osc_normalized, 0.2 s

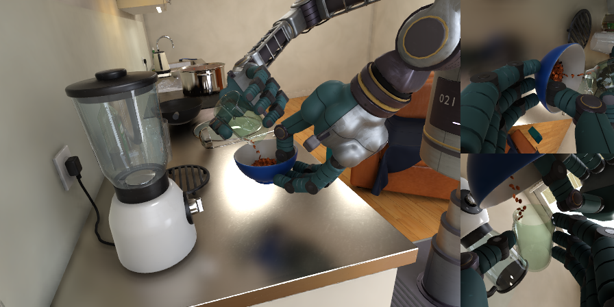R 765 36 237, 28 95 -11, -79 29 55, 64, tips 0 -52 232, 37 37 234, 0 40 235, -37 40 235. L 688 100 125, 37 -56 -74, 42 -61 67, 0, tips 0 13 230, 37 -6 233, 0 -14 234, -37 -7 233. Camera 895 625 434, -14 -90 -42, -97 20 -11

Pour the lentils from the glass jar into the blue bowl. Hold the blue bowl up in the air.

[-0.002, -0.009, 0.004, 0.013, -0.031, -0.008, 0.51, 0.000, 0.000, 0.000, 0.000, 0.000, 0.000, 0.000, 0.000, 0.000, 0.000, 0.000, 0.000, 0.000, -0.001, 0.000, 0.000, 0.000, 0.000, 1.00, 0.000, 0.000, 0.000, 0.000, 0.000, 0.000, 0.000, 0.000, 0.000, 0.000, 0.000, 0.000]
